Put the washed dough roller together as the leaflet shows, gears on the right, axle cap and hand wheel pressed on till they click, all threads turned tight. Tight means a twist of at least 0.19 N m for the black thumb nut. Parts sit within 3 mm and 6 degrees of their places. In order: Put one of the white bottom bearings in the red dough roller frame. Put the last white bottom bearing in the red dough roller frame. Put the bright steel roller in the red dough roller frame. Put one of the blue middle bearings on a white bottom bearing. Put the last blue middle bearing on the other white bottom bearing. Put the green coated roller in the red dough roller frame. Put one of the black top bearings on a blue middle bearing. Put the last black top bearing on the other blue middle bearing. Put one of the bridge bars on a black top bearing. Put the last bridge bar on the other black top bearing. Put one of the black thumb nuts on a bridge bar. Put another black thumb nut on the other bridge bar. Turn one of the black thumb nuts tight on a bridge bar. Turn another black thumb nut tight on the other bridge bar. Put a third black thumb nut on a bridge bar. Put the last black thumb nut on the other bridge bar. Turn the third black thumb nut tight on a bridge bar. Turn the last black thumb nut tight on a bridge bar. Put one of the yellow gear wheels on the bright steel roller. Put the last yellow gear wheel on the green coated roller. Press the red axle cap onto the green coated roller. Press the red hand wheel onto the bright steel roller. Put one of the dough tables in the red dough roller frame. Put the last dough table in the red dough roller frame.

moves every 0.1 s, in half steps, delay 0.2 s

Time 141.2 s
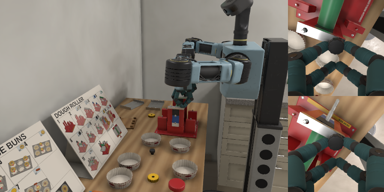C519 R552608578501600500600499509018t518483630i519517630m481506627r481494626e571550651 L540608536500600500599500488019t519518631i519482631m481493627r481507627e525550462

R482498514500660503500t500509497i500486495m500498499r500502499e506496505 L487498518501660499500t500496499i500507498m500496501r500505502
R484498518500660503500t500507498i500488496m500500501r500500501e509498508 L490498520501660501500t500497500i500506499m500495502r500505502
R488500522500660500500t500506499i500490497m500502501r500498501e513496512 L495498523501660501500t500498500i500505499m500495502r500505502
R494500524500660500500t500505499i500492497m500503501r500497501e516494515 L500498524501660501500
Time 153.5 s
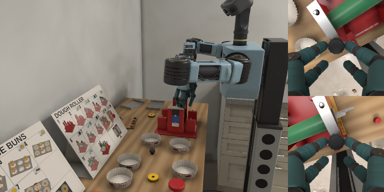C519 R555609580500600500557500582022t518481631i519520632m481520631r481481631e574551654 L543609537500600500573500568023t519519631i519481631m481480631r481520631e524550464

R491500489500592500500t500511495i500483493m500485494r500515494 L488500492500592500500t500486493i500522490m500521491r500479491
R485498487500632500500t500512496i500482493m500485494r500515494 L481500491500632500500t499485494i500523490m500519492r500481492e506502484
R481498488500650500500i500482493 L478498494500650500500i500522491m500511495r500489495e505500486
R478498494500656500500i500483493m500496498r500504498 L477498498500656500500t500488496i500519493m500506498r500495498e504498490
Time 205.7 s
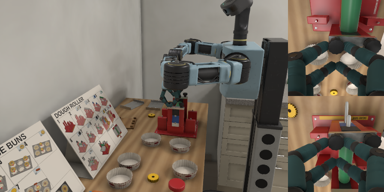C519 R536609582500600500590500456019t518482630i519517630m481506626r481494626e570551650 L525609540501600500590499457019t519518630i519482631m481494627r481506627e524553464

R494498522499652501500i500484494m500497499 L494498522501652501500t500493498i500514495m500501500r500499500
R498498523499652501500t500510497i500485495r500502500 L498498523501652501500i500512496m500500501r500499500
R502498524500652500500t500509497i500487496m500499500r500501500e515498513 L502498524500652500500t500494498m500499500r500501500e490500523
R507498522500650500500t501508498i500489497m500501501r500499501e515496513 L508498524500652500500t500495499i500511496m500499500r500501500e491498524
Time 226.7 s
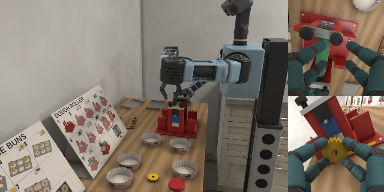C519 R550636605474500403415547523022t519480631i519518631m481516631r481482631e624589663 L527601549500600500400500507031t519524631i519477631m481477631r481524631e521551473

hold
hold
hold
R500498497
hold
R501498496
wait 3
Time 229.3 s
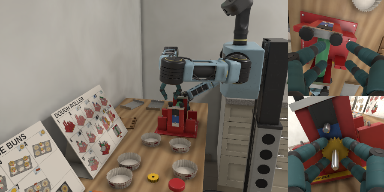C519 R546636591474500403407528525022t519480631i519518631m481516631r481482631e628601654 L527601549500600500400500507031t519524631i519477631m481477631r481524631e521551473

Rt500501500i500497499m500498500r500503500 L501488499
R501498496t500499500i500500501m500499500r500499500 L501474499
Rt500498500i500502500m500502500r500498500 L501464499
R501500499t500496500i500504500m500504500r500496500 L501462499
R506500511t500492500i500510500m500511500r500492500e504504496 L501472499
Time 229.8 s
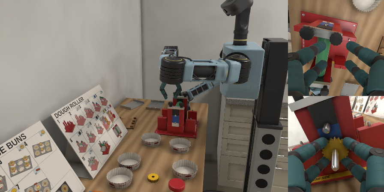C519 R546636590474500404407528525024t519479631i519518631m481516631r481481631e628601654 L527599549500600500400500507031t519524631i519477631m481477631r481524631e521550473

R510498528i500510500m500512500r500492500e510502495
R517498553t500497500i500506500m500508500r500495500e514494502
R522490571e520490505
R520458567t500501500e527480512
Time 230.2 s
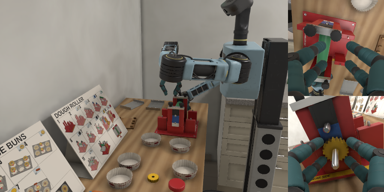C519 R547636593474500404407528525040t519471631i519527631m481526631r481473631e629601653 L527595549500600500400500507031t519524631i519477631m481477631r481524631e521548473

R515418549e536474514
R508378527e540468515
R505352510e540470512
R503336503e536478505 L503498497
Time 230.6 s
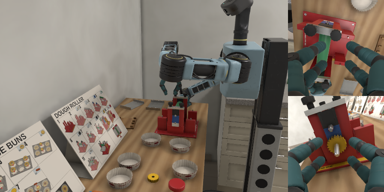C519 R549629603473500404407528526040t519472631i519528631m481528631r481472631e635597656 L527595550500600500400500507031t519524631i519477631m481477631r481524631e521548473

R504334498e527484503
R503342497e518494498
R503360497e508500497
R503390497
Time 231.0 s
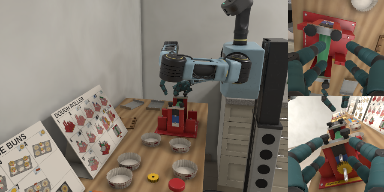C519 R549605604474501404407528526040t519472631i519528631m481528631r481472631e640593657 L527595549500600500400500507031t519524631i519477631m481477631r481524631e521548473

R503422497
R503454497
R503476497
hold
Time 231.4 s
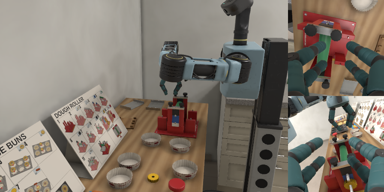C519 R549588604474501404407528526040t519472631i519528631m481528631r481472631e640592657 L527595549500600500400500507031t519524631i519477631m481477631r481524631e521548473

hold
hold
hold
B500503502
B499511507
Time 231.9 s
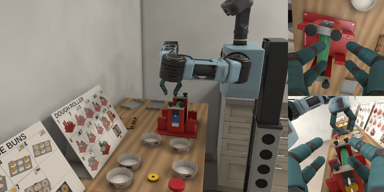C519 R549586604474500404407528525040t519472631i519528631m481528631r481472631e640592657 L527595549500600500400500507031t519524631i519477631m481477631r481524631e521548473

B499522514
B498534522
B497545530
B496554536
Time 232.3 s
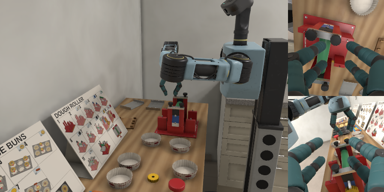C519 R547586597476499403407528523040t519472631i519528631m481528631r481472631e634592650 L526595542500600500400500505031t519524631i519477631m481477631r481524631e522548461

B495561540
B494566543
B494568545
B494568545
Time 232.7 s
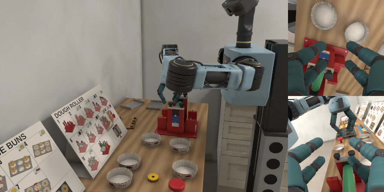C519 R537586565487500401405528513040t519472631i519528631m481528631r481472631e618592627 L522595508500600500400500494031t519524631i519477631m481477631r481524631e527548427

B495567544
B495563541
B496556537
B496548531
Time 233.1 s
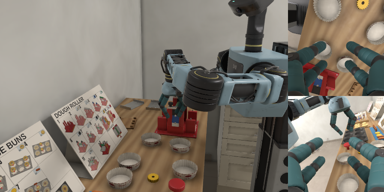C519 R530586526500500400404528500040t519472631i519528631m481528631r481472631e602592598 L522595468500600500402500481031t519524631i519477631m481477631r481524631e537548389

B497538525
B498527518
B500515510
hold
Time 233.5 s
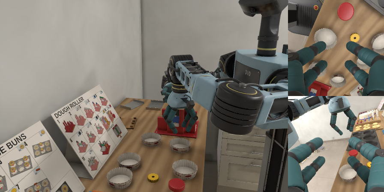C519 R528586499508500400404528492040t519472631i519528631m481528631r481472631e595592580 L525595441500600501404500473031t519524631i519477631m481477631r481524631e546548367

hold
hold
hold
hold
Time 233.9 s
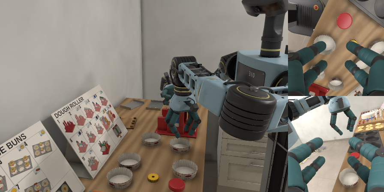C519 R527586497509500400404528491040t519472631i519528631m481528631r481472631e594592579 L525595439500600500404500472031t519524631i519477631m481477631r481524631e546548365

hold
hold
hold
R497508492507498507500t500499500i500501500m500501500r500499500 L507500490
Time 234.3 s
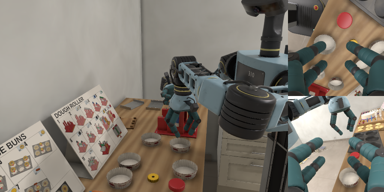C519 R527586497509500400404528491040t519472631i519528631m481528631r481472631e594592579 L525595438500600500404500472031t519524631i519477631m481477631r481524631e546548365

R491518478519494515500 L514500475
R477540452541488532500 L529500448
R464560429560482547500r500499500 L539500425
R451580409579474562500e362492474 L548498409
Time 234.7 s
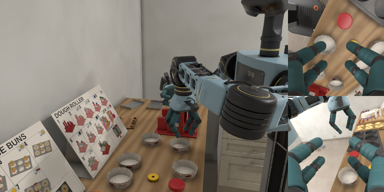C519 R526588495511505401403524491042t519471631i519529631m481529631r481472631e589591579 L526595437500600500404500472031t519524631i519477631m481477631r481524631e548548362

R441594395591468570500e339508439 L551498403
R435602387598462573500e323516400 L544498419
R432604381602454572500 L534500439
R431604380605446569500 L521500465
